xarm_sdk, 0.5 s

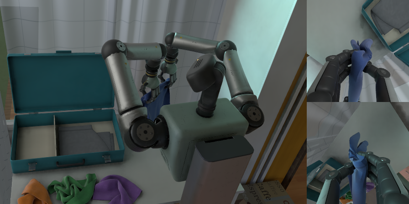R 640 -124 321, -1 -1 -100, -74 -67 1, 4, tips 0 -8 142, 23 8 145, 0 14 146, -23 10 145. L 518 27 328, -1 -1 -100, 77 63 -2, 5, tips 0 8 143, 23 -8 145, 0 -14 147, -23 -9 145. Base. Camera -734 599 1320, 73 -35 -59, -34 -93 13
right.set_servo_cartesian([639.5, -123.8, 320.6, 179.6, 0.0, -48.0])
right.set_gripper_position(28)
right.move_thumb(0.0, -7.8, 142.0)
right.move_index(23.0, 8.4, 145.1)
right.move_middle(0.0, 14.1, 145.9)
right.move_ring(-23.0, 10.0, 145.1)
left.set_servo_cartesian([517.8, 26.6, 327.5, -179.1, 0.3, 129.3])
left.set_gripper_position(31)
left.move_thumb(0.0, 8.0, 142.5)
left.move_index(23.0, -7.9, 144.7)
left.move_middle(0.0, -14.3, 146.9)
left.move_ring(-23.0, -8.6, 145.2)
base.move(0.0, 0.0, 0.0)

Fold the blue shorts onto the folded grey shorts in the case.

right.set_servo_cartesian([628.4, -95.9, 326.5, 179.4, 0.0, -63.0])
right.set_gripper_position(0)
right.move_thumb(0.0, 11.6, 130.9)
right.move_index(23.0, -1.5, 140.8)
right.move_middle(0.0, -0.9, 139.9)
right.move_ring(-23.0, -0.8, 140.2)
left.set_servo_cartesian([546.6, 79.2, 333.2, -179.3, 0.4, 114.5])
left.set_gripper_position(0)
left.move_thumb(0.0, -13.0, 130.3)
left.move_index(23.0, 1.1, 140.4)
left.move_middle(0.0, 1.7, 140.1)
left.move_ring(-23.0, 1.9, 139.9)
